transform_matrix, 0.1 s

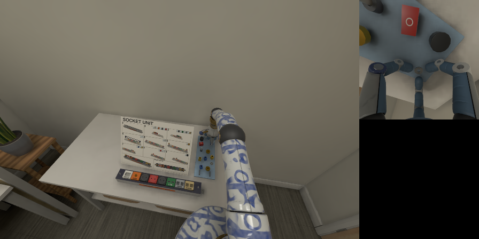R 685 49 7, 0 -1 -100, 100 -2 0, 28, tips 0 -22 132, 19 11 132, -20 11 132. Base. Camera 22 165 812, 72 12 -69, 16 -99 0
matrix: 0.020 1.000 0.000 0.685 1.000 -0.020 -0.010 0.049 -0.010 0.000 -1.000 0.007; gripper: 0.028; thumb: 0.000 -0.022 0.132; index: 0.019 0.011 0.132; middle: -0.020 0.011 0.132
base: 0.000 0.000 0.000

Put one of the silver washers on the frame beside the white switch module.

matrix: 0.020 1.000 0.001 0.685 1.000 -0.020 -0.010 0.049 -0.010 0.002 -1.000 0.005; thumb: 0.000 -0.021 0.133; middle: -0.019 0.011 0.132
